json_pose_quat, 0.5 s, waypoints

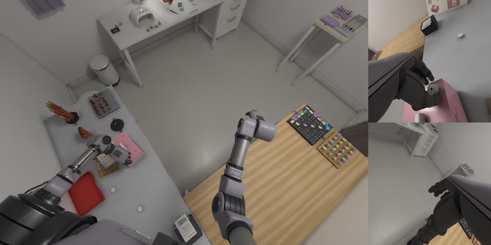R 597 -185 315, 0 0 -100, 100 0 0, 96, tips 15 -12 123, 26 105 124, 5 106 125, -16 106 122, -40 102 103. L 178 397 133, 2 0 -100, 17 99 0, 32, tips 15 -23 124, 23 -70 125, 5 -70 125, -11 -40 66, -27 -38 59. Base. Camera 212 21 1052, 34 14 -93, 38 -93 0
{"right": {"position": [0.597, -0.185, 0.315], "rotation": [0.001, 0.707, 0.707, 0.000], "gripper": 0.096, "thumb": [0.015, -0.012, 0.123], "index": [0.026, 0.105, 0.124], "middle": [0.005, 0.106, 0.125], "ring": [-0.016, 0.106, 0.122], "little": [-0.040, 0.102, 0.103]}, "left": {"position": [0.178, 0.397, 0.133], "rotation": [0.010, 0.086, 0.996, 0.000], "gripper": 0.032, "thumb": [0.015, -0.023, 0.124], "index": [0.023, -0.070, 0.125], "middle": [0.005, -0.070, 0.125], "ring": [-0.011, -0.040, 0.066], "little": [-0.027, -0.038, 0.059]}, "base": [0.000, 0.000, 0.000]}

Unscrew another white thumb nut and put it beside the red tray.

{"right": {"rotation": [0.000, 0.707, 0.707, 0.000]}, "left": {"position": [0.177, 0.399, 0.133], "rotation": [0.000, 0.522, 0.853, 0.001], "middle": [0.005, -0.070, 0.126], "ring": [-0.012, -0.040, 0.066], "little": [-0.027, -0.037, 0.059]}}
